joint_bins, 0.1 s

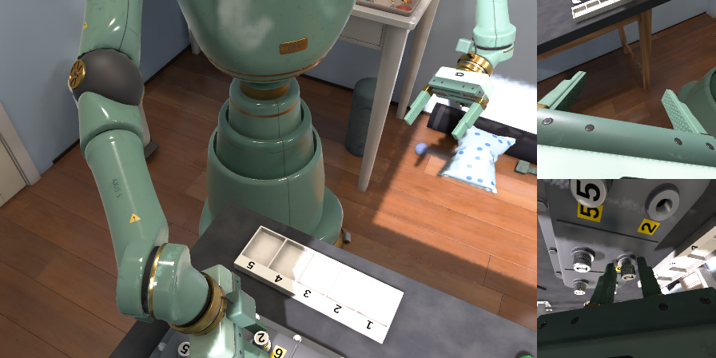R joints 59 24 -34 41 -137 91 77, 626 -267 57, 14 47 -87, -95 30 1, 31. L joints -10 58 -21 111 121 -38 83, 350 220 55, 35 -79 -50, -91 -18 -37, 110. Torso joints 323. Camera 870 -352 670, -62 26 -74, 38 92 0

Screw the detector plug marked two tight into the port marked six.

133 126 119 128 119 132 135 71 128 128 128 128 128 128 128 255 128
